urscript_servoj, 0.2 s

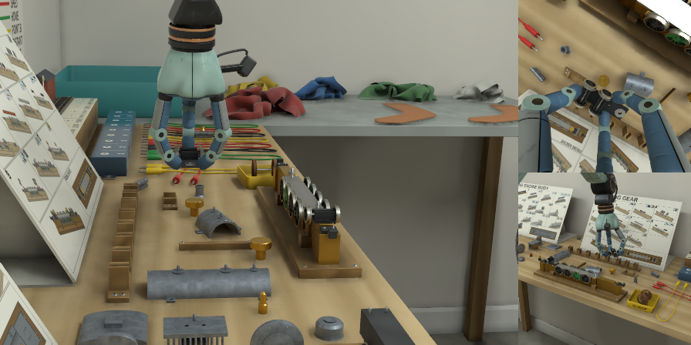R joints -13 32 87 -13 53 -83, 540 86 91, 5 -15 -99, -23 96 -15, 42, tips 0 -45 147, 18 10 148, -18 10 148. Torso joints 272. Base. Camera 340 1053 304, 10 -97 -23, -99 -11 3
servoj([-0.2245, 0.5640, 1.5173, -0.2316, 0.9229, -1.4483])
rq_move(180)
set_thumb([0.000, -0.045, 0.147])
set_index([0.018, 0.010, 0.148])
set_middle([-0.018, 0.010, 0.148])
set_torso([0.272])
set_base([0.000, 0.000, 0.0000])

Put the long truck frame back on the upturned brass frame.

servoj([-0.1853, 0.4529, 1.7208, -0.2444, 0.8323, -1.4615])
rq_move(207)
set_thumb([0.000, -0.044, 0.147])
set_index([0.011, 0.007, 0.145])
set_middle([-0.010, 0.007, 0.145])
set_base([0.000, 0.000, 0.0001])
